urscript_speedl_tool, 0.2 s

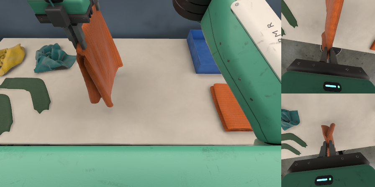R -167 247 537, 0 100 0, 100 0 -1, 8. L -169 246 320, 1 100 0, 100 -1 0, 8. Base. Head 0 57. Camera 669, 0 84 54, 100 0 0

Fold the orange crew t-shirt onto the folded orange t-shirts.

speedl(in_tool([-0.001, 0.007, -0.001, 0.00, 0.00, 0.00]), a=5) # right
rq_move(238) # right
speedl(in_tool([-0.002, 0.001, 0.000, 0.00, 0.00, 0.00]), a=5) # left
rq_move(238) # left
set_base([0.000, 0.000, 0.00])
set_head([0.00, 0.00])
